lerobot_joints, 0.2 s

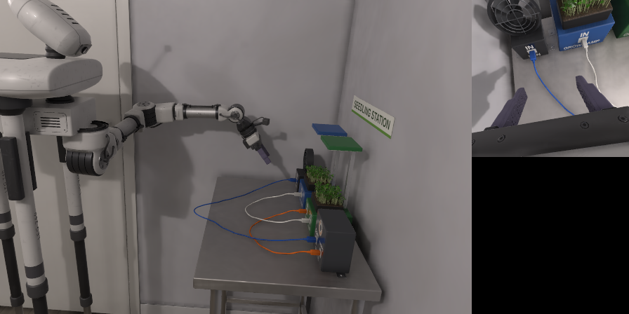R joints -78 102 88 85 -98 -55 -5, 844 319 151, 61 -4 -79, -5 -100 0, 80. Torso joints 608. Camera 657 -1081 612, 4 95 -32, 100 -2 5
{"j1.pos": -78.1, "j2.pos": 101.6, "j3.pos": 88.0, "j4.pos": 84.9, "j5.pos": -98.4, "j6.pos": -55.3, "j7.pos": -5.2, "grip.pos": 73, "t1.pos": 607.6}

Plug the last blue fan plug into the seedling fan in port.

{"done": true}
